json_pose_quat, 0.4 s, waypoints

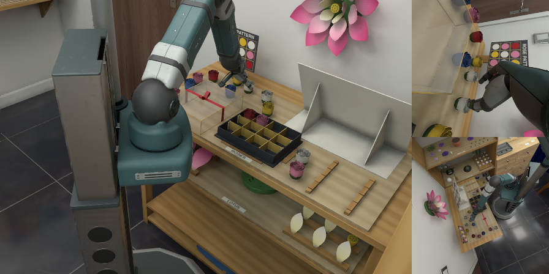R 450 531 109, 65 7 -76, -10 99 1, 32, tips 15 14 124, 15 80 126, 6 43 74. Base. Camera 38 -822 859, 15 79 -59, 99 -15 5
{"arm": {"position": [0.450, 0.531, 0.109], "rotation": [0.345, -0.046, 0.937, 0.022], "gripper": 0.032, "thumb": [0.015, 0.014, 0.124], "index": [0.015, 0.080, 0.126], "middle": [0.006, 0.043, 0.074]}, "base": [0.000, 0.000, 0.000]}

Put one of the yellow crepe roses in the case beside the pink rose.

{"arm": {"position": [0.433, 0.692, 0.090], "rotation": [0.374, -0.125, 0.917, 0.054], "thumb": [0.015, 0.015, 0.124]}}
